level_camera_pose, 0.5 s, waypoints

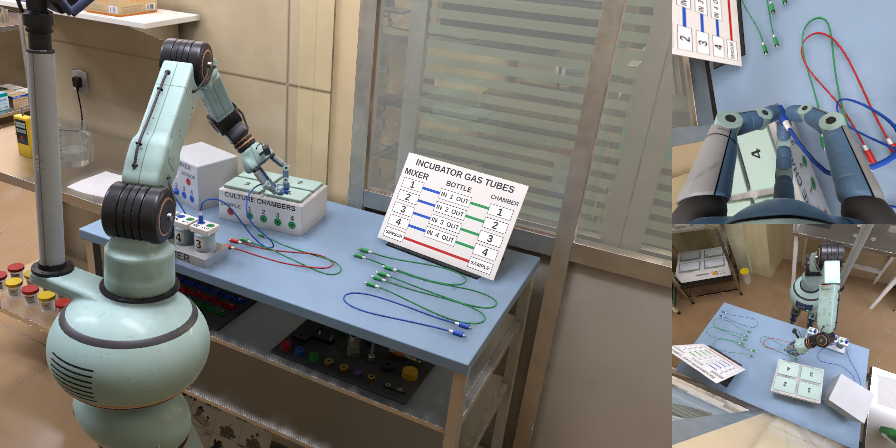R -116 734 1812, 66 74 -16, -75 63 -17, 8, tips 0 -13 145, 9 5 145, -10 6 145. Base. Camera 897, 2 42 91, 100 -5 0
R471683703566574484425563483008t500500500i500500500m500500500 B500500500

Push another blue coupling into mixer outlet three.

R430679724571570502437566458008t500515491i473489481m526489482
